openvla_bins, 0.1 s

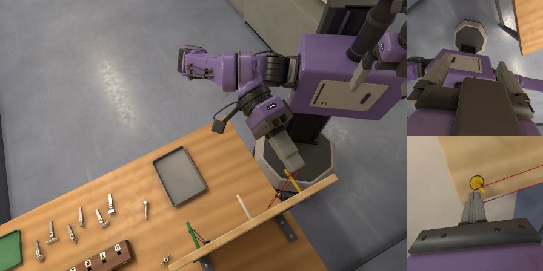R 168 52 463, 49 86 -16, -5 21 98, 0. L 389 -110 549, 10 46 88, -98 -12 17, 94. Camera 851, -10 -46 -88

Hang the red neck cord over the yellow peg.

129 130 133 128 128 128 0 128 128 128 128 128 128 255
